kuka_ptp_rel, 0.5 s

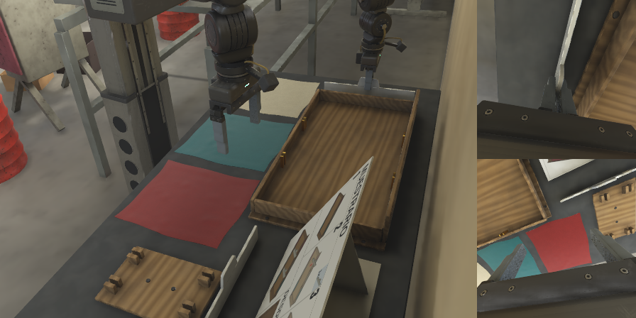R joints 106 42 -118 101 -70 8 147, 524 -338 259, 0 0 -100, 0 -100 0, 110. L joints 78 33 -120 68 -52 4 139, 565 361 44, 0 0 -100, 17 -99 0, 6. Torso joints 886. Base. Camera 950 -957 734, -47 66 -58, 85 53 -7

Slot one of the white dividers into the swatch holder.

R: PTP_REL {A1 0.00, A2 0.10, A3 -0.01, A4 0.04, A5 0.02, A6 -0.02, A7 -0.06}
L: PTP_REL {A1 7.21, A2 2.57, A3 0.58, A4 11.20, A5 -5.20, A6 -1.51, A7 6.28}
L: GRIP(0.0)
